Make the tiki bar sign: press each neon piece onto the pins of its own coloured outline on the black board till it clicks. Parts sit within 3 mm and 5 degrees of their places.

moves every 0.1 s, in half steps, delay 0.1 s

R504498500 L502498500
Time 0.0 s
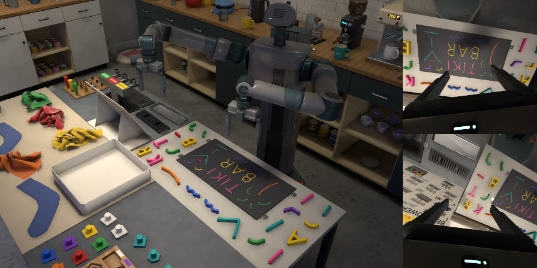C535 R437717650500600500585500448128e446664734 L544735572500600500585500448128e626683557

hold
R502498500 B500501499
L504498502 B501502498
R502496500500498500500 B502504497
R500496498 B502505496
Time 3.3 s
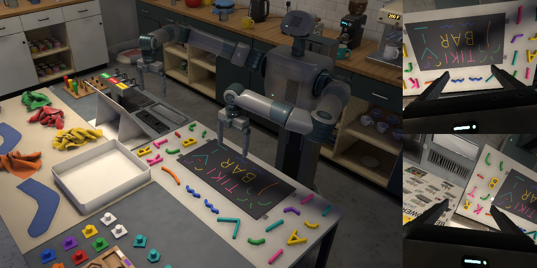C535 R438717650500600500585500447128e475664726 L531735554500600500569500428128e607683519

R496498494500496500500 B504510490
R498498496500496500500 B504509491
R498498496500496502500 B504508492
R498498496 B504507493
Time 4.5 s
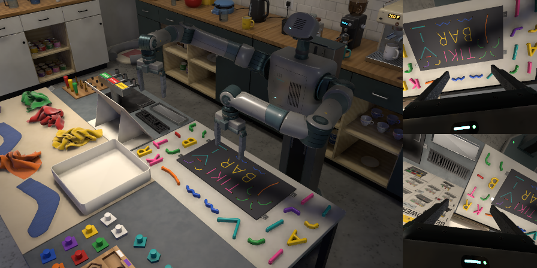C535 R437717650501600500585500447128e479664724 L528735551500600500566500425128e602683513

R521512468500502500460 L516508486500500500460
R533530437500506500460 L529520469500502500460
R523554428500510500460 L549536445500504500460
R499570440500514500462 L563548427500506500460
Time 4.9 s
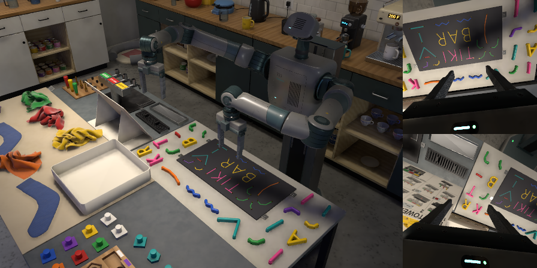C535 R440721644501600500584499445087e478664719 L531737549500600500565500424082e607685511

R483592444500516500500e481528444 L576560410500506500460
R481606438500518502500e479532432 L586568400500506500500
R490614424500520502500e478538420 L592574394500506500500
R498616414498520502500e478544412 L596578390500508500500
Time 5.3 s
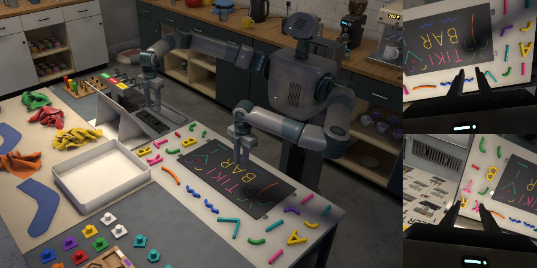C535 R438737634501600501578500437057e474669709 L543748533500600500563500422033e625693503

R502620412498520502500e482548412 L596582392500508500500
R502622414498520502500 L594584394500508500500
R502628420498522502500 L590590398500508500500
R502628426498522502500 L586594402500508500500
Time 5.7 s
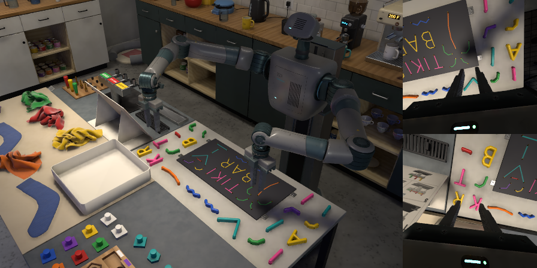C535 R438758619500600500570500428057e472678694 L559762515500600500559500419033e645701499

R501620436500520502500 L574594414498506500500
R501608450500516502500 L561588431498506500500
R501586466498512500500 L543576453
R502566480498510500500 L529562471498504500500
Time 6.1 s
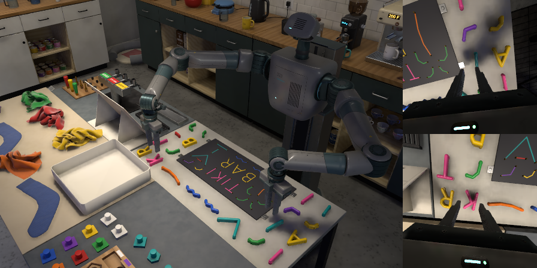C535 R438778608500600501561501421057e471688682 L571778500500600500555500417033e657707499

R500538492 L516536488
L506516496
hold
R502498502
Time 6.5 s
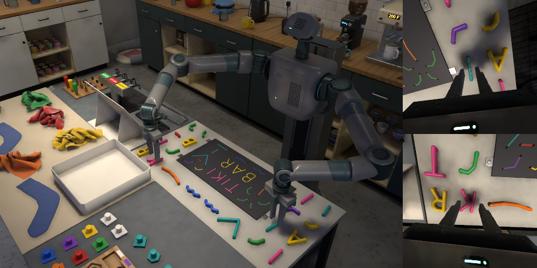C535 R438785606500600500558500419057e471692680 L574785498500600500554500416033e659709499

hold
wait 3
R502496504 L502494502
hold
hold
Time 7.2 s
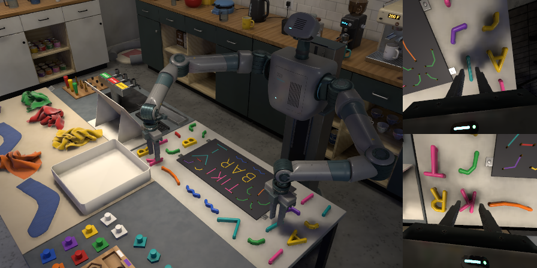C535 R438785606500600500558500419057e471691681 L574785498500600500554500416033e659709499

R502496502 L500498502
L500498502
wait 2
R500514500e502508484 L500514502
R498528500 L498528500502500502500
